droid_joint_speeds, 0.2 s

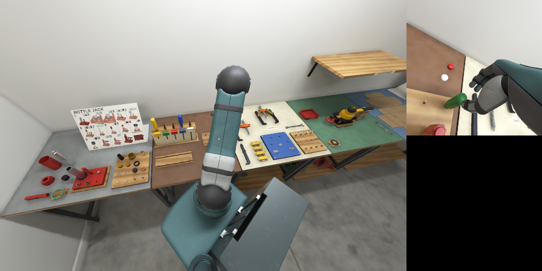R joints 58 39 110 -6 0, 371 -478 153, 0 0 -100, 52 -85 0, 31, tips 15 24 125, 21 70 125, 4 70 125. Torso joints 721. Base. Head -46 52. Camera -8 119 866, 43 -44 -79, -72 -70 0

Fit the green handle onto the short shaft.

[0.00, 0.01, -0.01, 0.02, 0.00, 0.67, 0.000, 0.000, 0.000, 0.000, 0.000, 0.000, 0.000, 0.000, 0.000, 0.000, 0.000, 0.000, 0.00, 0.00, 0.00]
